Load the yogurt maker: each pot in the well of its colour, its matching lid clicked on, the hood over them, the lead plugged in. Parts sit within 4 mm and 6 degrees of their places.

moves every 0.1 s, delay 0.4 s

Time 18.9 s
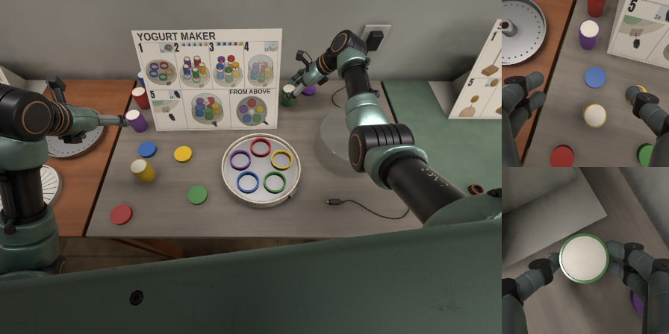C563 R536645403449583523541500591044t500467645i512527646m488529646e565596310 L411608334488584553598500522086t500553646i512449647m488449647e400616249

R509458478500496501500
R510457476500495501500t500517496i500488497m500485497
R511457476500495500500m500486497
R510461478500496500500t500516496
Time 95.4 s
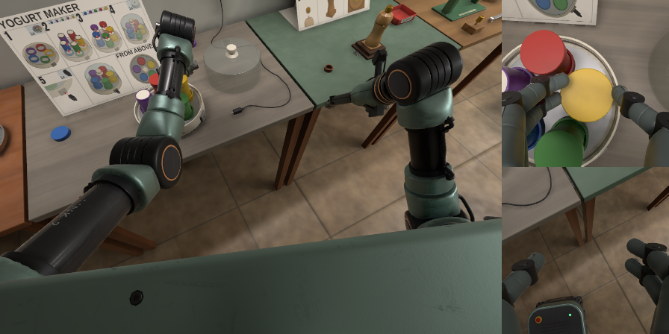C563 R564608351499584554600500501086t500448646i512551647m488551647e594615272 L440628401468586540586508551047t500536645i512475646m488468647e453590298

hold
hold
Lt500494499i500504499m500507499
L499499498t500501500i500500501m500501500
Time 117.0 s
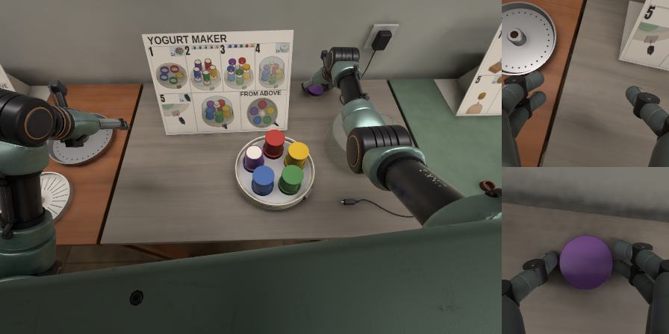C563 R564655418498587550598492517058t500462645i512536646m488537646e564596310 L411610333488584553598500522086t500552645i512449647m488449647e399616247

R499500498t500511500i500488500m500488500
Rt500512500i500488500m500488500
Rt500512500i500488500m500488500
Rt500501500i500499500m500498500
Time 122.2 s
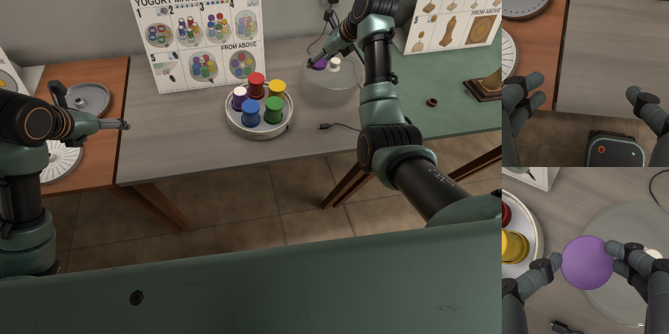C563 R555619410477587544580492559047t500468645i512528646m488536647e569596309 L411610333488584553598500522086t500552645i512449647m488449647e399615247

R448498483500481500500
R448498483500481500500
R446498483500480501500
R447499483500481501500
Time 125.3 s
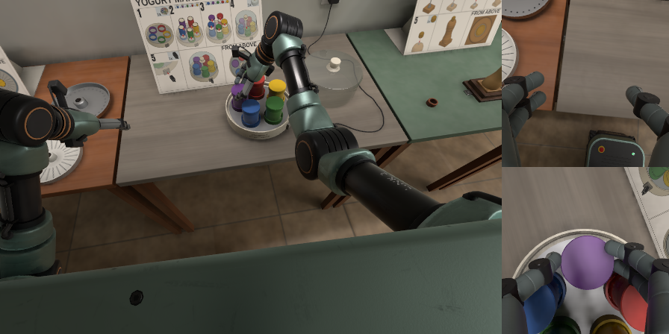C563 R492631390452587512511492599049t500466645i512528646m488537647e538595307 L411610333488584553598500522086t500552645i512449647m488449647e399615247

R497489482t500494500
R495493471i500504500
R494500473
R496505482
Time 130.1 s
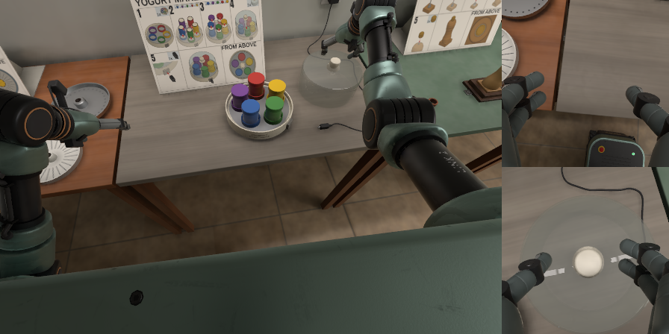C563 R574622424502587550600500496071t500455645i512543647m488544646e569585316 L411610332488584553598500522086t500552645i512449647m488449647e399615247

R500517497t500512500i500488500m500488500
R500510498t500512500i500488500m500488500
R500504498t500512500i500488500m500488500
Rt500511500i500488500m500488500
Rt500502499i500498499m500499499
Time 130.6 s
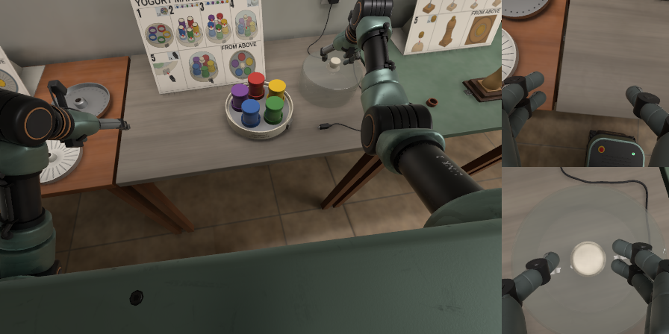C563 R574628423502587550600500496052t500465646i512534647m488534646e569588314 L411610332488584553598500522086t500552645i512449647m488449647e399615247

R499500499t500511495i500492497m500492497
Rt500521490i500484493m500485494
Rt500525488i500481492m500481493
Rt500525489i500479493m500479493
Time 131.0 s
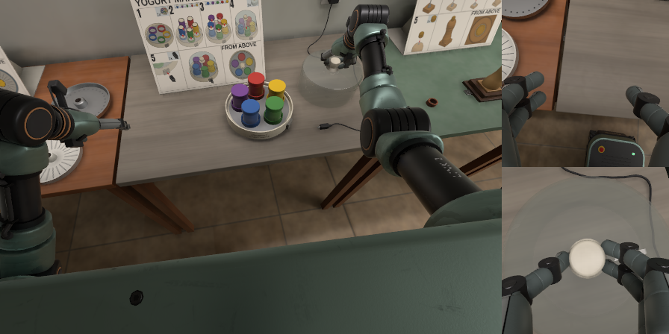C563 R574631422502587550600499496030t500477646i512524647m488523647e569589314 L411610333488584553598500522086t500552645i512449647m488449647e399615247

R500498498
R499489498
R498477498501499501500
R495461497501495501500
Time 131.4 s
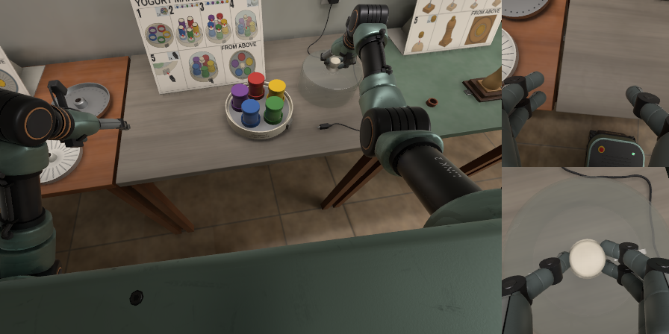C563 R574631423503587549600499496027t500479645i512523646m488523646e569588314 L411610333488584553598500522086t500552645i512449647m488449647e399615247

R491452492500490500500
R484450489500487500500
R476454486500486500500
R468459482500485501500
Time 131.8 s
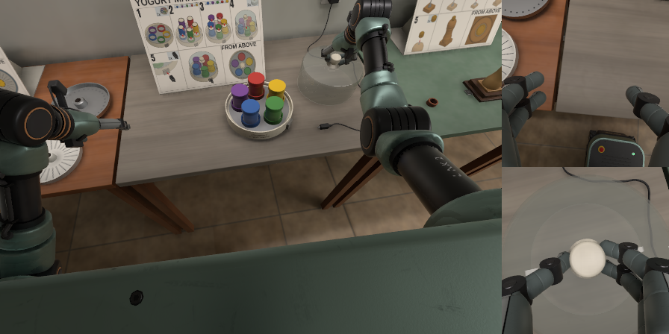C563 R573626422501587550600500498027t500479645i512523646m488522646e569588314 L411610332488584553598500522086t500552645i512449647m488449647e399615246

R464467479500486500500
R460474477500486500500
R457478476500486500500
R455483476500486501500
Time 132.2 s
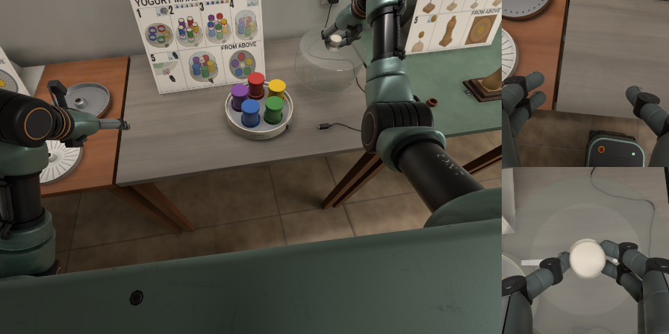C563 R565607417492587549599500516027t500479645i512523646m488522646e569586315 L411610332488584553598500522086t500552645i512449647m488449647e398615247

R455487475500486501500
R454491474500485500500
R455493475500486500500
R455497475500486500500
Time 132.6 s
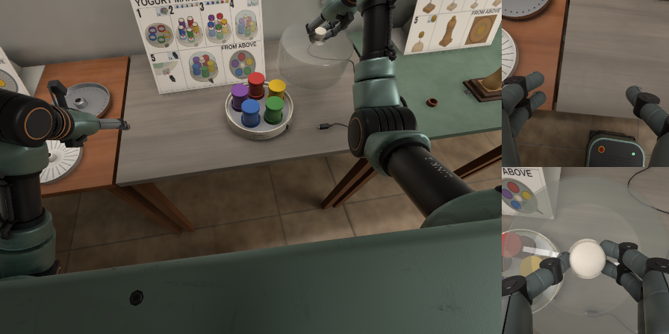C563 R548597408483587547593499536027t500479645i512523646m488522646e563589314 L411610332488584553598500522086t500552645i512449647m488449647e399615247

R455500474500486500500
R457506476499486500500
R462511479499488501500
R473515484500491501500
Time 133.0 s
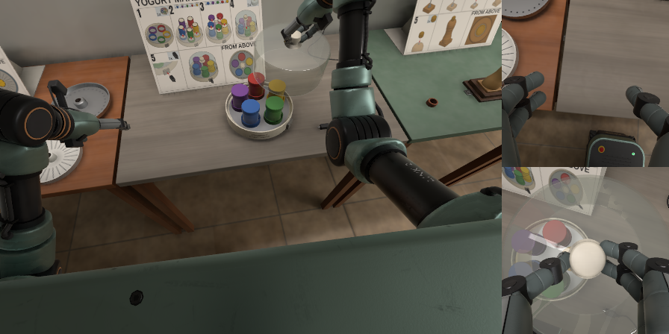C563 R528594398473587542584500554027t500479645i512523646m488522646e553592312 L411610332488584553598500522086t500552645i512449647m488449647e399615247

R487515491500495500500
R496509495
R500502498
hold
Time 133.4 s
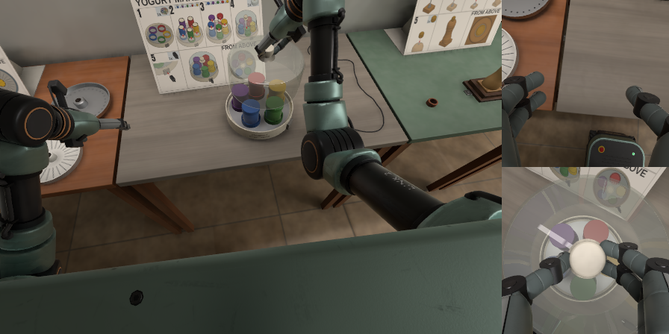C563 R511598389466587536572500569026t500479645i512522646m488522646e541596307 L411610332488584553598500522086t500552645i512449647m488449647e399615247

hold
R503505499
R504514500
R504522500
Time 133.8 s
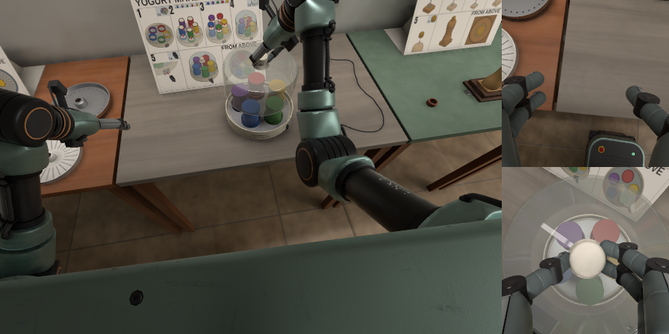C563 R508602387465587535570500571027t500479645i512522646m488522646e538599304 L411610333488584553598500522086t500552645i512449647m488449647e399615247

R502525499
R501525498
R501523498
R501518499
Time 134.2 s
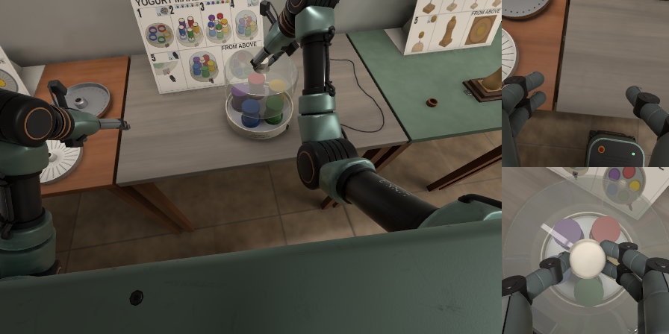C563 R509606388465587535570500571027t500479645i512523646m488522646e539600303 L411610333488584553598500522086t500552645i512449647m488449647e399615247

R501516499
R501513499
R501510498
R501506498
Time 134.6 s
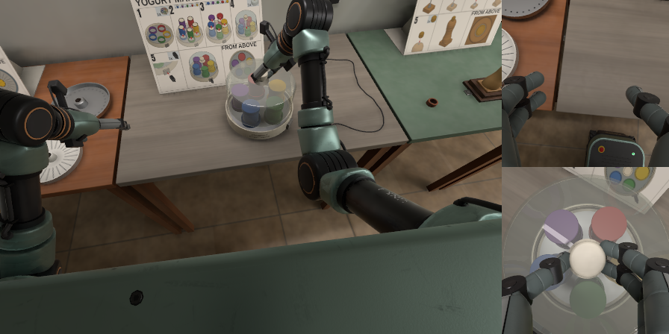C563 R509617388465587535570500571027t500479645i512523646m488522646e540605299 L411610332488584553598500522086t500552645i512449647m488449647e399615247

hold
hold
hold
Rt500519493i500484495m500486496 L508502506500505501500t500496500i500504500m500503499
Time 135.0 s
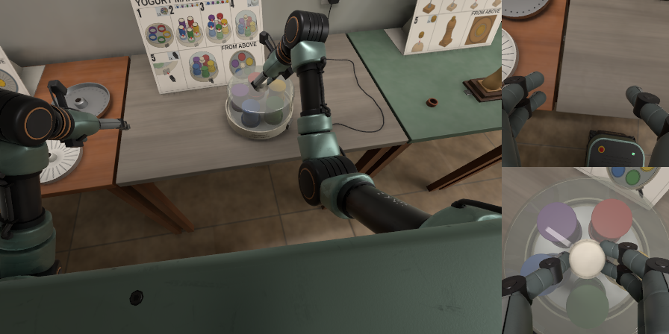C563 R509622388465587535570500571027t500478645i512522646m488522646e540607297 L411610333488584553598500522086t500552645i512449647m488449647e399615247

R501500499t500507498i500495499m500495499 L514505512501511502500t500495500i500505500
Rt500499500i500501500m500501500 L519506516501515503500i500505500m500504500
R501499499t500498500i500502500m500502500 L521507519501518504500t500497500i500504500m500504500
R501498499500500501500t500497500i500503500m500504500 L521508520501518504500t500498500m500504500
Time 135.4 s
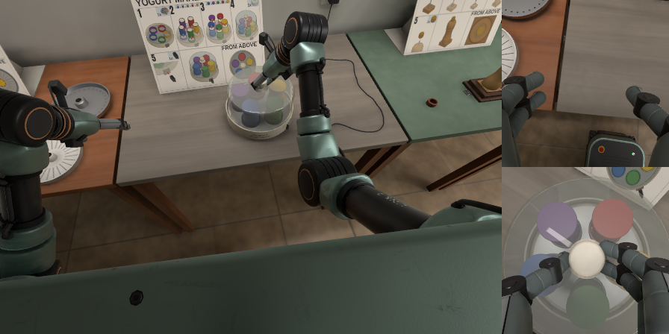C563 R509622388466587535570499571027t500478645i512522647m488522646e540607297 L411610333488584553598500521086t500552645i512449647m488449647e399616247

R502495499t500496500i500504500m500504500 L521508519502518504500t500498500
R505488498t500487500i500512500m500513501 L521508519502518504500t500501500i500502500
R511481496500498500500t500483500i500516500m500516501 L521507519501518504500t500493500i500507500m500506500
R523480493499492498500 L521507520501518504500t500499500i500502500m500502500
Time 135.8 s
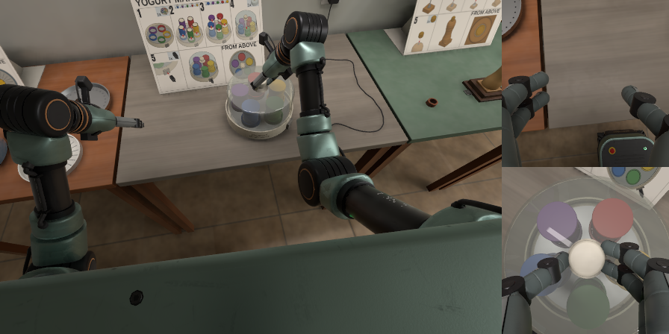C563 R509622388465587535570500571031t500476645i512524647m488523646e540607297 L419614341497583556600505498076t500547645i512455647m488454647e411620251

R535484492498487496500 L521508520502518503500t500492500i500505500m500506500
R542491491498484495500 L521508520502518503500t500502500i500497500m500497500
R543499489498483495500 L521508519501517504500m500497500
R543506489498482495500 L521508519501518504500
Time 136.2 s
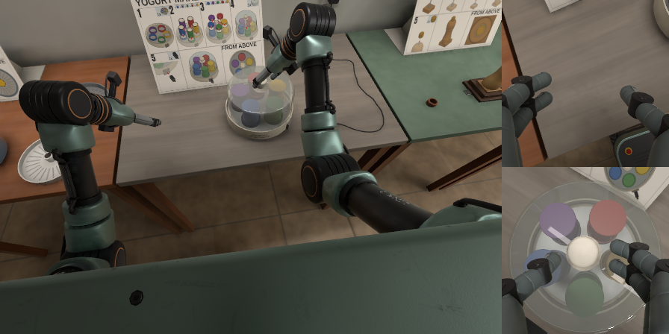C563 R512617387464587534569500573057t500462645i512536647m488536647e542606298 L428617349508582556595510472069t500544646i512459647m488458646e423623257

R541511489498482494500 L520508519501518503500
R539517489498482494500 L520508520502518503500
R538521490499483495500 L520508520502518504500
R537525491498483495500 L520508520501518504500
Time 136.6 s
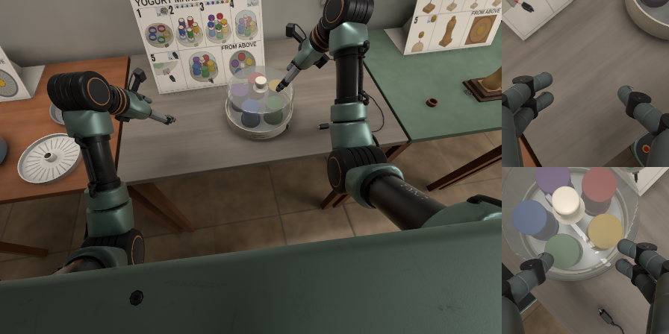C563 R529615383464590523549497587067t500457645i512541647m488541647e555605302 L437621358518582554584516448070t500544646i512457647m488457646e431622263

R535527491498483494500 L521508520501518504500
R531528491498483494500 L520508520501517503500
R530530492499483494500 L519509519502517503500
R528530492499483495500 L519509519502518503500
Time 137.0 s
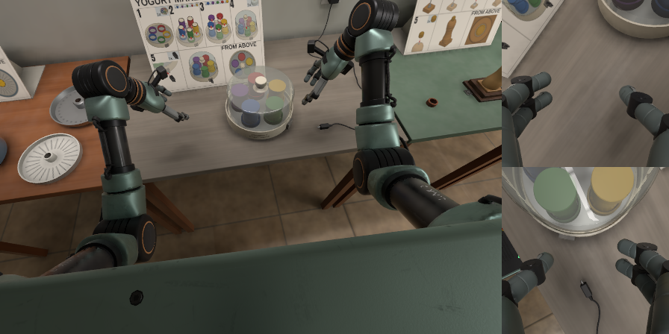C563 R546623379467594512525496597067t500457645i512541647m488541647e569605301 L446625367528582549566521428072t500545646i512457647m488456646e437619269

R527531492499483495500 L520510519501518504500
R519526494499488496500 L519511519501518504500
R513520496499493497500 L519512519502518504500
R506510498 L518514518502518503500
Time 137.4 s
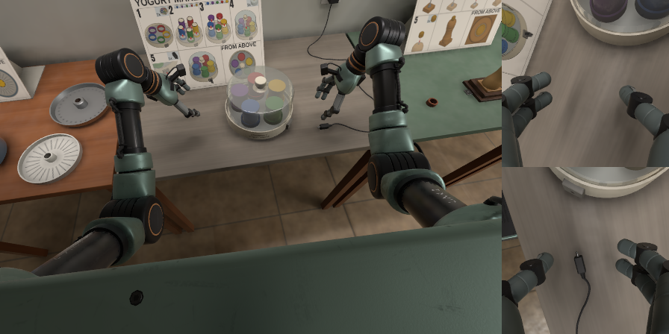C563 R560636375473596502499498600067t500457645i512541647m488541647e576606299 L455630376536583542544525413072t500545646i512457647m488456646e441614277

L516515516501517503500
L512516512501515503500
L507515507501512503500
L503510503501507502500
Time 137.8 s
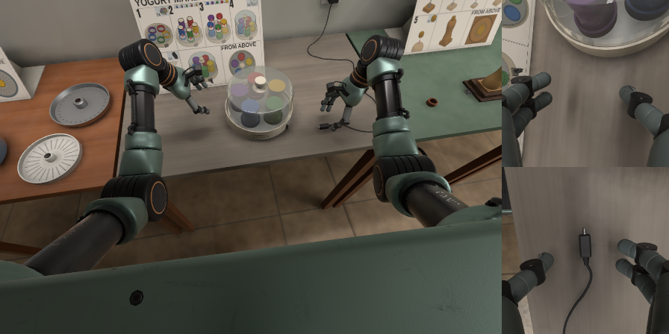C563 R567647373478597496484500599067t500457645i512541647m488541647e579606297 L463635384541585533517528406072t500545646i512457647m488456646e443606286

hold
hold
hold
hold
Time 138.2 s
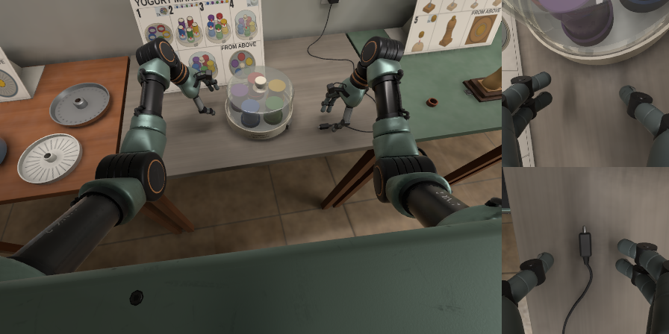C563 R568647373478597496484500599067t500457645i512541647m488541647e579606297 L468642389544587524496529404072t500545646i512457647m488456646e444598294

hold
R499499499
hold
R499498499 L500499498
R499498499
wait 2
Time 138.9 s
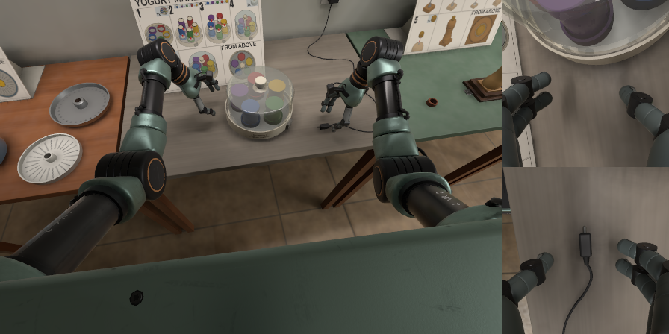C563 R567647373478597496484500599067t500457645i512541647m488541647e579606297 L468643389543587525496529405072t500545646i512457647m488456646e444597295

R498508498t500509501i500492500m500492500
R496517498t500512501i500488500m500488500
R497519498t500512500i500488500m500488500
R498515498t500513500i500488500m500487500
R499509499t500513500i500487500m500487500
R499504499t500513500i500487500m500487500
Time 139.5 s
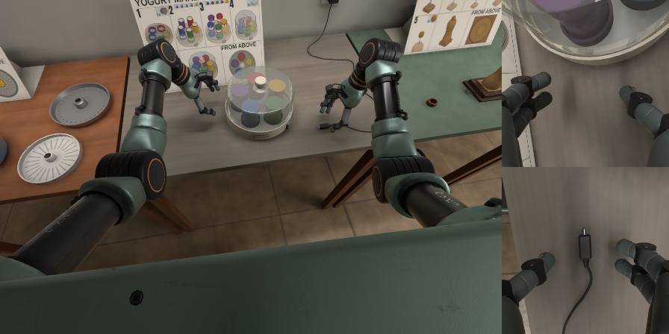C563 R567649373478597496484500599060t500461646i512538647m488538647e578607297 L468643389543587525496529405072t500545646i512457647m488456646e444597295

Rt500513500i500487500m500487500
Rt500504499i500497499m500496499
Rt500512495i500490496m500490496
Rt500520490i500484493m500484493
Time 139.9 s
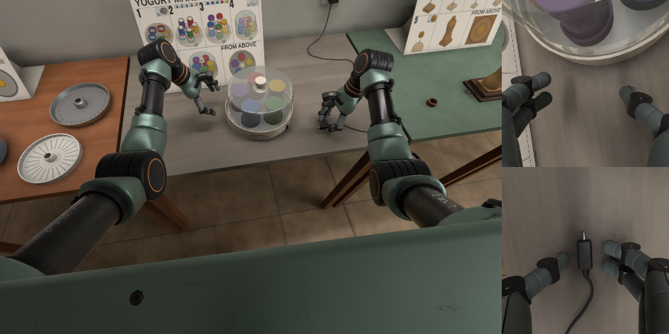C563 R566655373478597496484500599034t500475646i512526647m488525647e577608296 L468643389543587525496529405072t500545646i512457647m488456646e444597295

Rt500524488i500480492m500480492
Rt500521490i500483494m500482494
Rt500519491i500484494m500484494
Rt500520490i500483493m500483493
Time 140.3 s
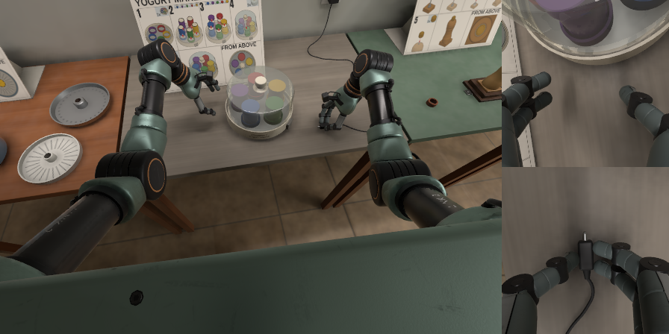C563 R566655373478597497484500599012t500486645i512515646m488515646e577608296 L468643389543587525496529405072t500545646i512457647m488456646e444597295

R499499498t500524488i500480492m500480492 Lt500496500i500504500m500504500
R494494496 L500500499t500488500i500512500m500512500
R488488495500501500500t500521490i500482493m500482493 L500501499t500488500i500512500m500512500
R485489494500507500500t500516493i500486495m500486495 L500504498t500488500i500512500m500512500
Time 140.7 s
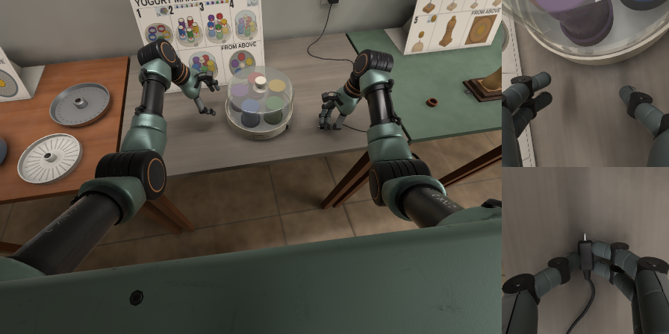C563 R566655373478597497484500599010t500487644i512514646m488514646e577608296 L468643389543587525496529405072t500545646i512457647m488456646e444597295

R484493493500513500500i500487495 L500507498t500488500i500512500m500512500
R484497492500517500500t500516493m500487495 L502511497t500488500i500512500m500512500
R484498493500518500500 L504513498t500496499i500503499m500503499
R485500493500518500500t500515493 L506514497t500487496i500510497m500510497
R485499494500517500500i500488495 L508512498t500498500i500502500m500501500
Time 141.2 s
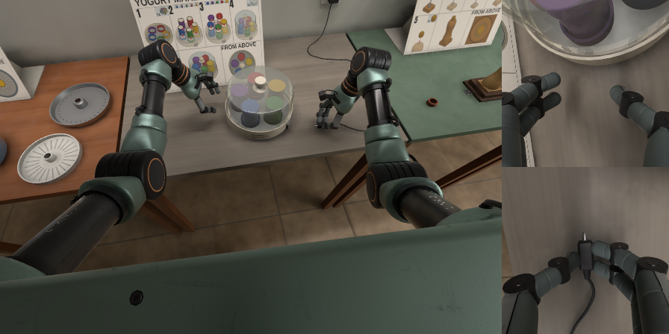C563 R562652372478597497488500599010t500487645i512514646m488514646e576609294 L468644389543587525496529405049t500534646i512468647m488467646e444597295

R485499494500517500500m500488495 L508509497t500489497i500509498m500508498
R485499493500517500500 L506504498t500503502i500499502m500499502
R484500493500517500500 L505502497t500496499i500503500m500503500
R484499495500517500500 L503499498t500505502i500497502m500498502
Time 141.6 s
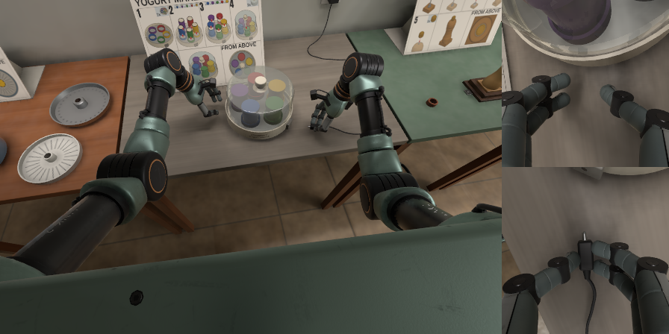C563 R556652369478598503514500599011t500487645i512514646m488514646e573614290 L470650389543587525496529404029t500523645i512477646m488477646e445598294

R484499497500513500500
R486499499500508500500
R491500500500504500500 Li500497500
hold
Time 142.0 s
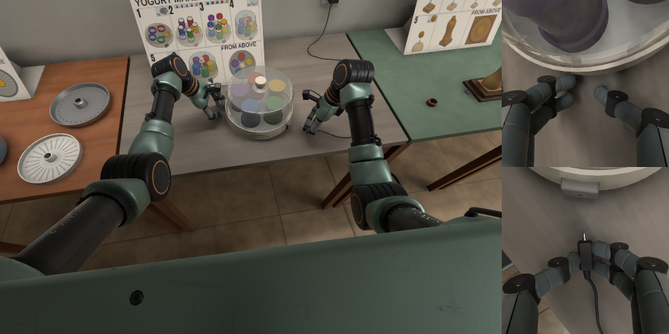C563 R550652367480598509538500592011t500487645i512514646m488514646e568617285 L473653388543587525496529405020t500518644i512481646m488480646e447598294

R500499499
hold
Li500497501
hold
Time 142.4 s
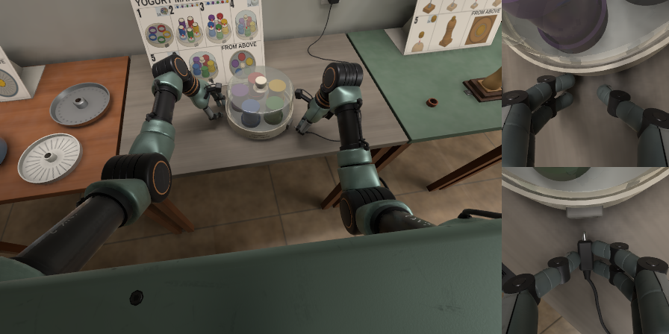C563 R544652367481598511551500586011t500487645i512514646m488514646e563619284 L473653388543587525496529405024t500521645i512481647m488480647e447598294

R501499499
hold
R501499499 Li500498501
hold
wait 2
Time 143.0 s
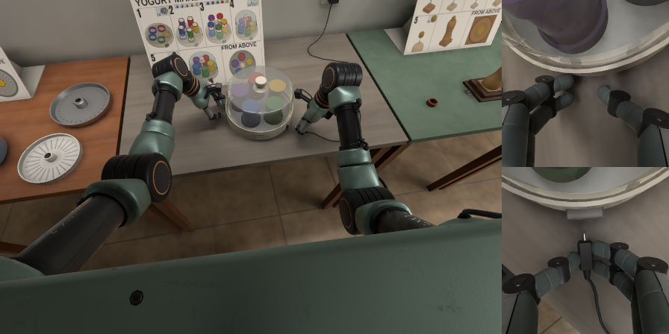C563 R544652367481598511551500586011t500487645i512514646m488514646e563619284 L473653388543587525496529405025t500521645i512480646m488480647e447598294

R497499501
R494499503 L502499498
R493498503 Li500498501
R494498503
R493499503
R493499503 L502499499500501500500
R492499503i500486494m500487495 Li500498501
